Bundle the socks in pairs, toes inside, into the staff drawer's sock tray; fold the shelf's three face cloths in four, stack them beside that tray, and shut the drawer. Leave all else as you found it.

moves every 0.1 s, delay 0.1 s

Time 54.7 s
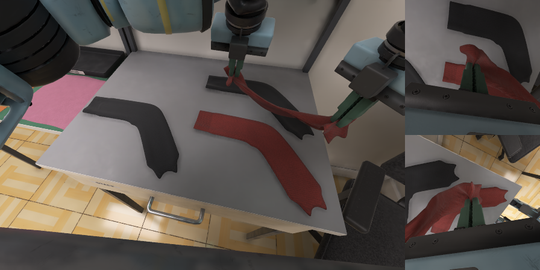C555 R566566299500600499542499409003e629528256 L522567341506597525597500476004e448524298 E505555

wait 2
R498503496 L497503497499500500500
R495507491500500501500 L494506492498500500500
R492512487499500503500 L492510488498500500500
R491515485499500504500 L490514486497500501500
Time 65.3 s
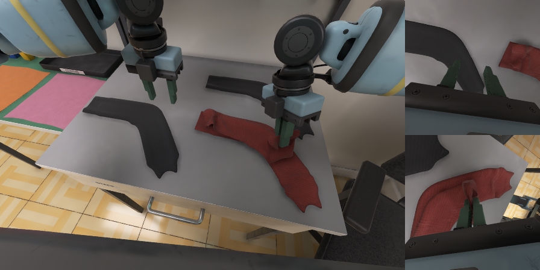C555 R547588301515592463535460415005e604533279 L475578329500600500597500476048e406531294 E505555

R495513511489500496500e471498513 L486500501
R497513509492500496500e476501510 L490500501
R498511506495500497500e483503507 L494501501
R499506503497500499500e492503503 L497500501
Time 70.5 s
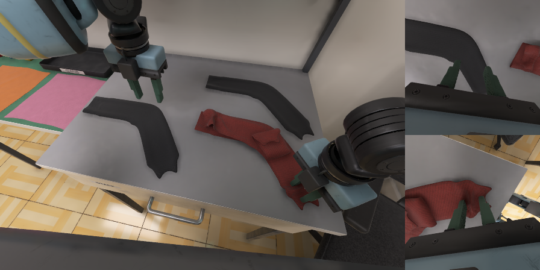C555 R556599275500600500533500406026e628524256 L467578330500600500597500476048e401532292 E505555

R499502503500500500490
R500502503
R500503503499500500492
R499503503
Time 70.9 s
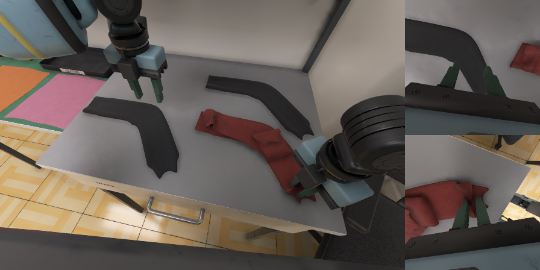C555 R555599276500600500533500406015e628524257 L467578330500600500597500476048e401532292 E505555

R499502502
R499503502500500500495
R499503503
hold
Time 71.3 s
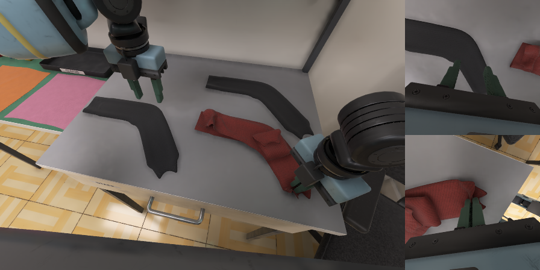C555 R555599277500600500533500406003e627524258 L467578330500600500597500476048e401532292 E505555

hold
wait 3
R500497503
R500491506498500499500
R499486509497500499500
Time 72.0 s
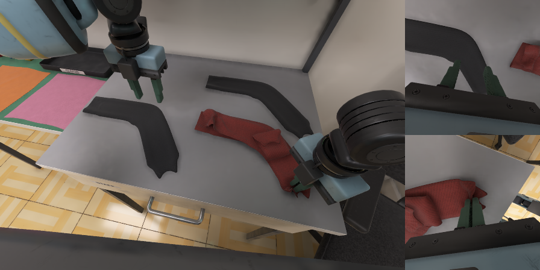C555 R555598278500600500533500406003e627524258 L467578330500600500597500476048e401532292 E505555

R497482512496500499500
R496479515494501498500
R495478518492500497500
R493480520490500497500
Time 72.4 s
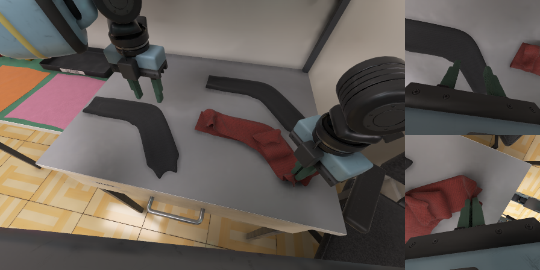C555 R554591283502600493532493406003e624521260 L467578330500600500597500476048e401532292 E505555

R492483522490500497500
R493489522489500496500
R493495523488500496500e472497522
R492501524487500496500
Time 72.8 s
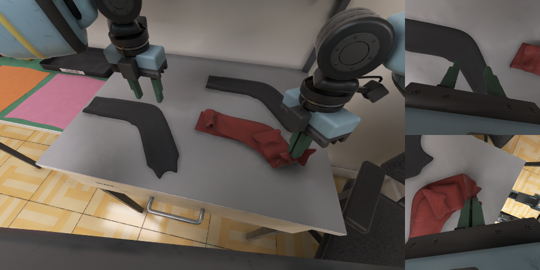C555 R551584292507597478531477408003e614518268 L467578330500600500597500476048e401532292 E505555

R492505524487500495500
R492509523487500495500
R493510521488500496500
R494514517490500496500
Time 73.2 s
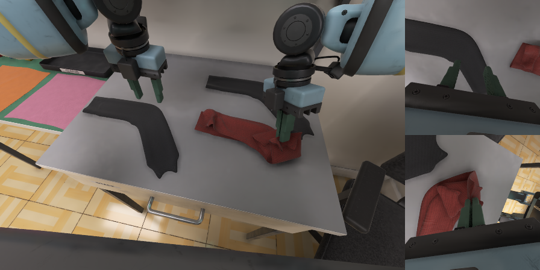C555 R547585302514590459529457414002e600521279 L467578330500600500597500476048e401532292 E505555

R495516514492500497500
R497516510493500498500
R498513507495500498500
R499507504
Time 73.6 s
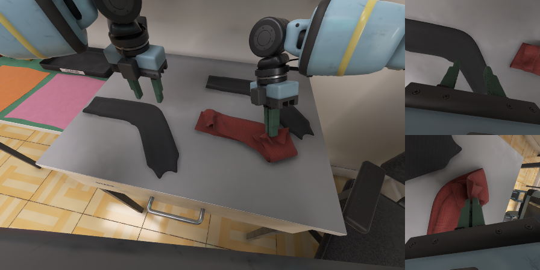C555 R545591309517583447527445421002e589528285 L467578330500600500597500476048e401532292 E505555

hold
hold
hold
hold
hold
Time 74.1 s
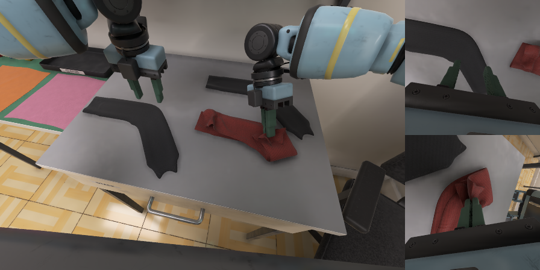C555 R544593310519582446526443422002e587530286 L467578330500600500597500476048e401532292 E505555

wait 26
R499501500
R498502500
R498502500500499500500
R498502501
hold
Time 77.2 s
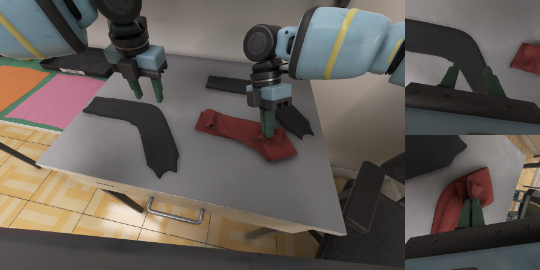C555 R544594310519582446526443422002e587530286 L467578330500600500597500476048e401532292 E505555

hold
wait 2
R500500499499500500510
R500500499499500501518
R499500500
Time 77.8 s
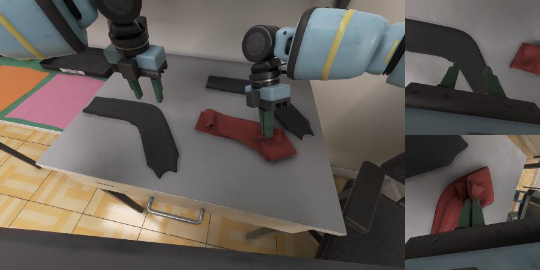C555 R544594310519582446527443423005e586530286 L467578330500600500597500476048e401532292 E505555

hold
hold
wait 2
R498491505
R497482510501501500505
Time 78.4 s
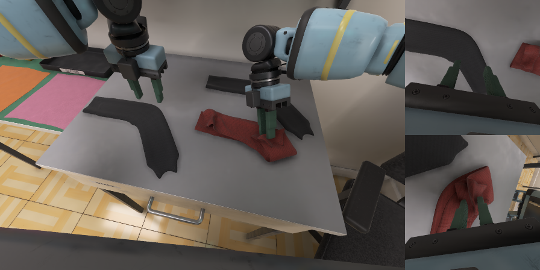C555 R543594310518582446527443423020e586530286 L467578330500600500597500476048e401532292 E505555

R496478510503501500500e493485500
R498481506505500501510
R502486499510500503500
R506490491514500504505
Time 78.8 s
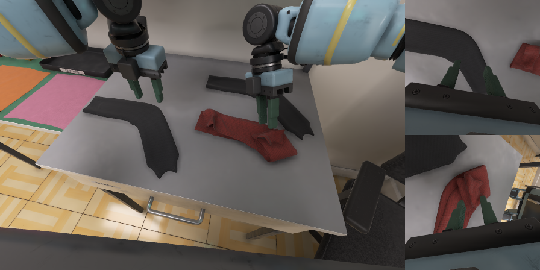C555 R542586313518584449527446420031e585525286 L467578330500600500597500476048e401532292 E505555

R509493484516500505500
R510495480517500506505
R509498480517500506500
R508500481516500506504
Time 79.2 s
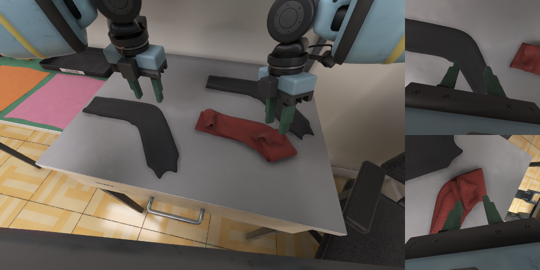C555 R545583307511595469530468410041e601518278 L467578330500600500597500476048e401532292 E505555

R507504484516500506500
R505507486516500505503
R504510487515500505500e523500480
R503511489513500505500
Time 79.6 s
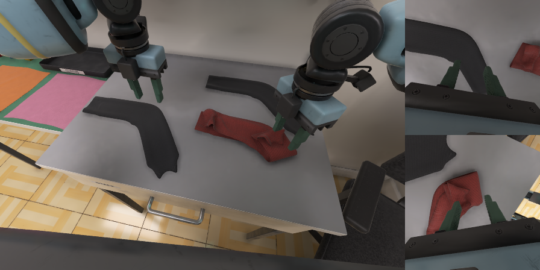C555 R548584300503600494532493406048e615517268 L467578330500600500597500476048e401532292 E505555

R503510491511500504500
R502508493508500503500
R501505497
hold
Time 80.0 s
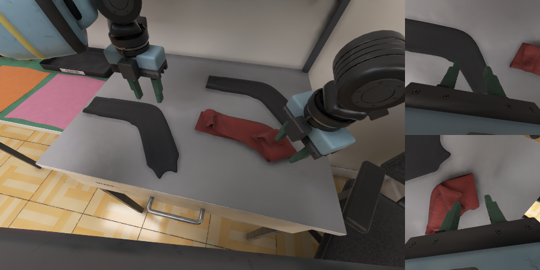C555 R550589296496599511532511406048e622519261 L467578330500600500597500476048e401532292 E505555

R500500500
hold
hold
hold
R500507501501500500495
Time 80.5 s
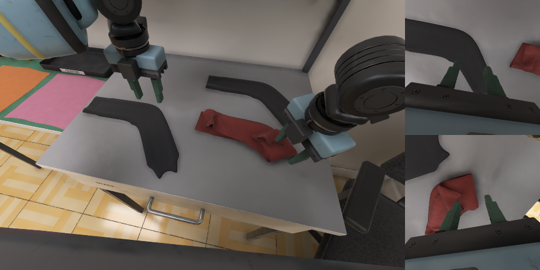C555 R550589296496599511532512406048e622519261 L467578330500600500597500476048e401532292 E505555

R501515502501500500489
R501518501
R501517501
R501510501
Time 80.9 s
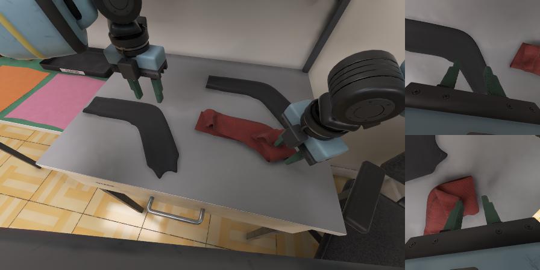C555 R550594296496599512532512406037e622522262 L467578330500600500597500476048e401532292 E505555

hold
R500500500
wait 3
R500501500
R500502501
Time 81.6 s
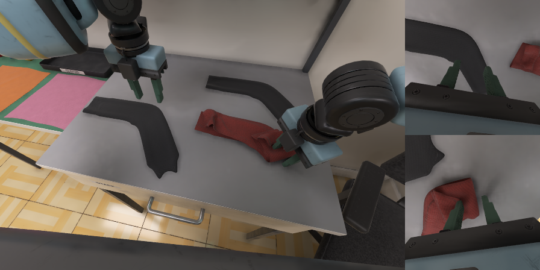C555 R550597296496599512532513406037e622523262 L467578330500600500597500476048e401532292 E505555

R500503501
R500503500
R500503500
R500503500500500500492
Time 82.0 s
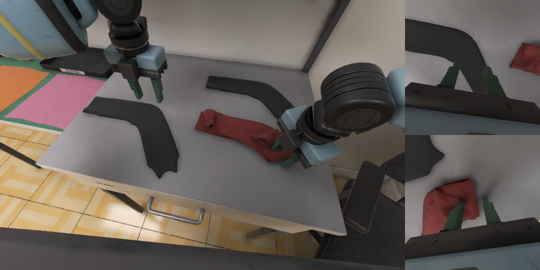C555 R550597297496599512532513406037e622524263 L467578330500600500597500476048e401532292 E505555

R500502501
R500502501499500500491
R500502501
R499502501500500500490
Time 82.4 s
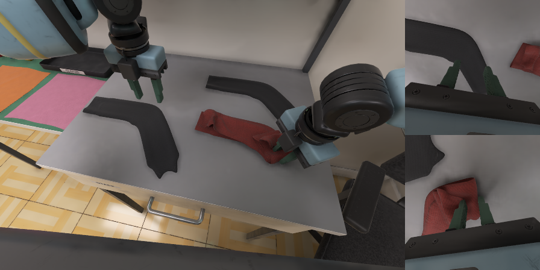C555 R550598297496599512532513406022e622524263 L467578330500600500597500476048e401532292 E505555

R499503501500500500490
R500503501499500500493
R500503502499500500493
hold
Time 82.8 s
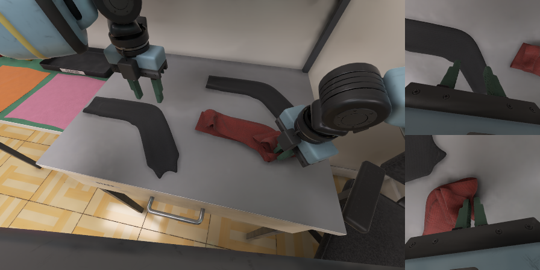C555 R550598298496599512532513406007e622524263 L467578330500600500597500476048e401532292 E505555

R499503502
hold
hold
hold
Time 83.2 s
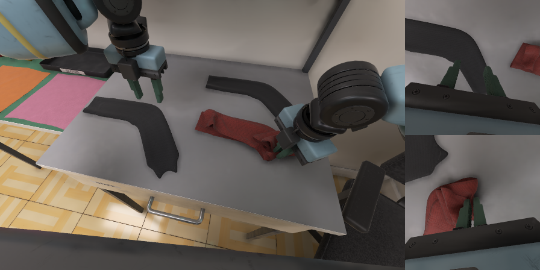C555 R549598299496599512532513406006e622524264 L467578330500600500597500476048e401532292 E505555

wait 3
R499498502498499499500
R498493504496498498500
R497489506494497498500
R496485506493497497500
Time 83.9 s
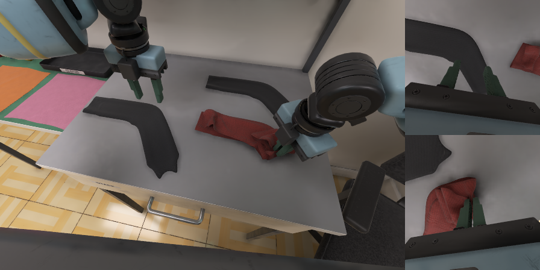C555 R549596300497600508534509406005e620523265 L467578330500600500597500476048e401532292 E505555

R495483507492495496500
R494484509491492496500
R494486511491491496500
R494488511491490495495
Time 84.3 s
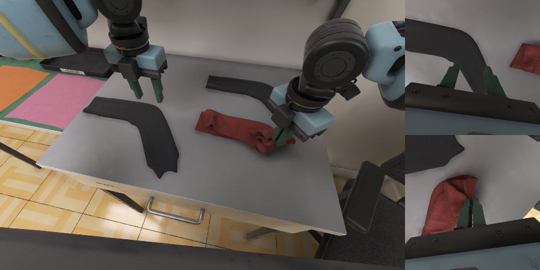C555 R547589303503600496543495410005e614520269 L467578330500600500597500476048e401532292 E505555

R494489511492490496500
R494491510493491496500
R496494508494493497500
R497497506496495498500
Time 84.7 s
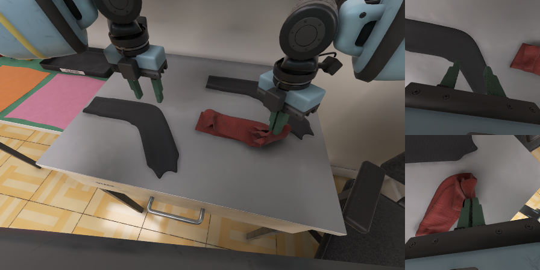C555 R544585308510598485554482418003e605519275 L467578330500600500597500476048e401532292 E505555

R498499503498497499500
R499500501
hold
hold
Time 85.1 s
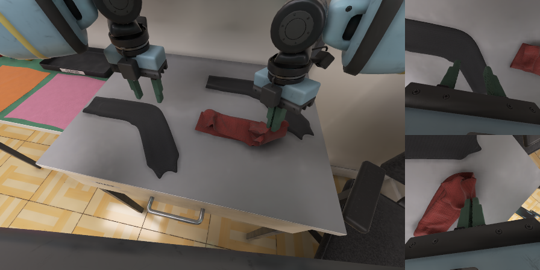C555 R543584309512598483557479420003e602519277 L467578330500600500597500476048e401532292 E505555

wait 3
R499499502499498499500 L497500501
R497498505498495498500 L494500502
R494497507497492497500e483495507 L491500502
R492497508497490497500e481496508 L489500503
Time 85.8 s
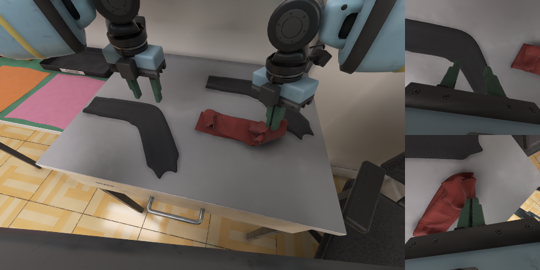C555 R543584310514597482559477422003e600519278 L466578331500600500597500476048e400532291 E505555

R490497509497488497500 L487499503
R489498509496487496500 L486500503
R489500507496486495500 L487500504
R488502506496486495500 L487500504
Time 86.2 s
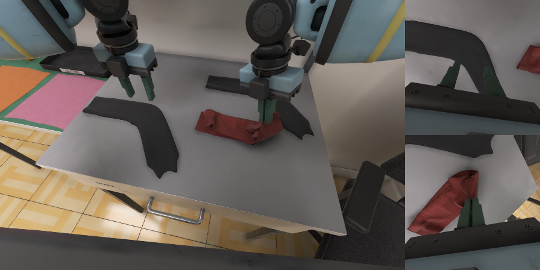C555 R539583313522595480570470435003e591518282 L461578332500600500597500476048e396532289 E505555

R488503506497487495500 L488500504
R487505506497487494500 L488500503
R487507505497487494500 L489500503
R487510504497488494500 L491500502
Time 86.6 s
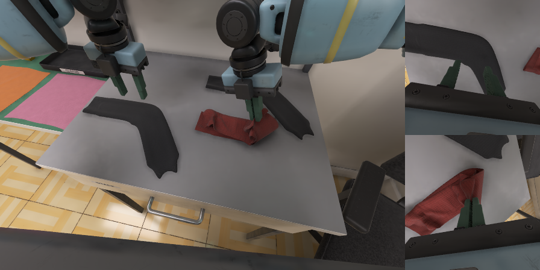C555 R534584316534592480578461452003e580520286 L455578333500600500597500476048e393533288 E505555

R489512504497489494500 L493500501
R490514504497490495500 L494500501
R492513503498492496500 L495500500
R495511502499494497500 L497500500
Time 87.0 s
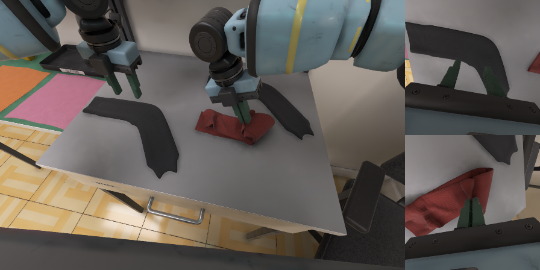C555 R529589318544588483582452467003e569523288 L452578334500600500597500476048e392533287 E505555

R497506501
hold
R500500500500500500500
Re500496499 L500500500
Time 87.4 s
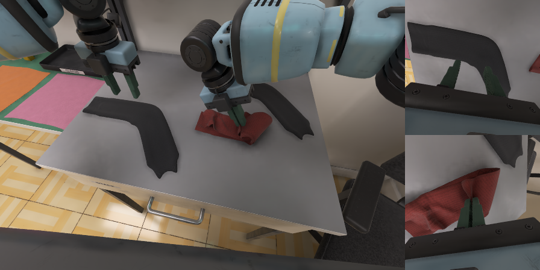C555 R527592318547587484582450472003e566525289 L451578334500600500597500476048e391533286 E505555

hold
hold
R499503500
R498505500
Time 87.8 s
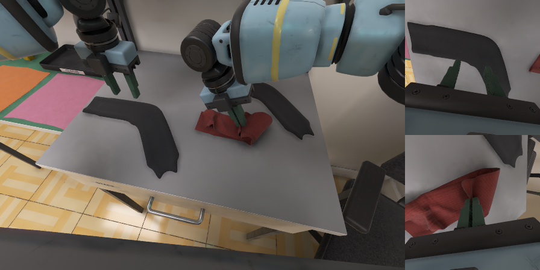C555 R527592318548587484582450472003e566524289 L451578334500600500597500476048e391533286 E505555

R498506500
R498505501
R499504500
hold
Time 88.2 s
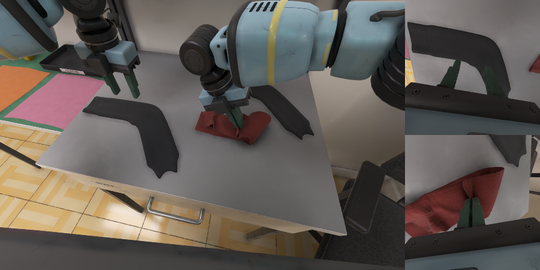C555 R526594318548586484582450472003e565526289 L451578334500600500597500476048e391533286 E505555

R500500500
hold
R500500500499500500510
R500500500499500500507
R500500501500500501514
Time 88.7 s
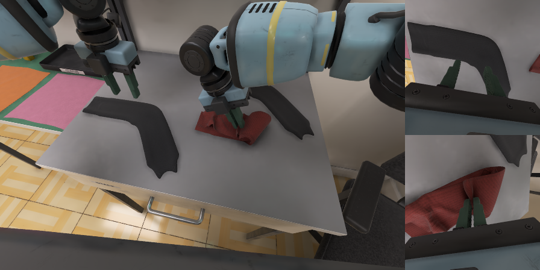C555 R526594318548586484582450472012e565526289 L451578334500600500597500476048e391533286 E505555

R500499501
R500499500500499500500
R500499500
hold
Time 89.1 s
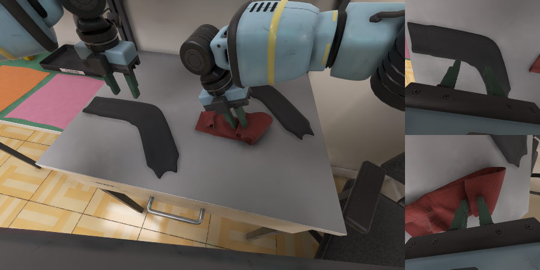C555 R526594318547587484582450473020e565526289 L451578334500600500597500476048e391533286 E505555

hold
hold
R496491501
R491482502500501501506e491487498 Le500499500
R486479503501501502500e489486497
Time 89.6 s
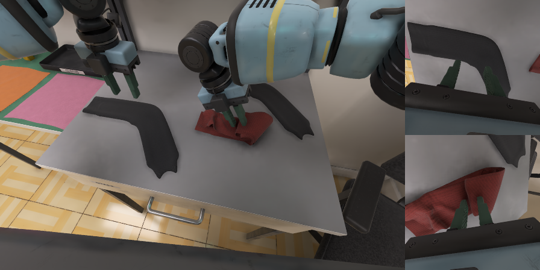C555 R525591319547587484582450473021e564525289 L451578334500600500597500476048e391533286 E505555

R484482505502500504508e491488497
R481488507503499510500
R478492509504498514507
R477497510505497516500
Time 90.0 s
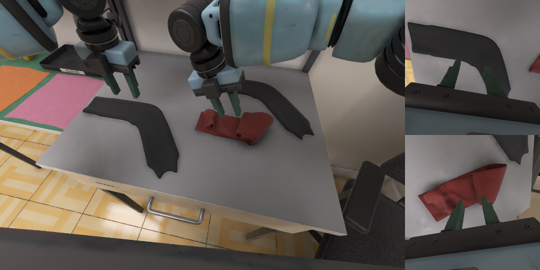C555 R518585321538592487587460471040e561520288 L451578334500600500597500476048e391533286 E505555

R477500510505497516500
R478504508505498515500
R479508508504498514504
R482510506503498511500
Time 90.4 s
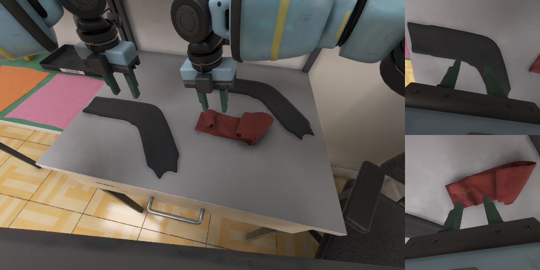C555 R508585325516598495595483473045e565522288 L451578334500600500597500476048e391533286 E505555

R487509505503498508500
R493505503
hold
R499500500
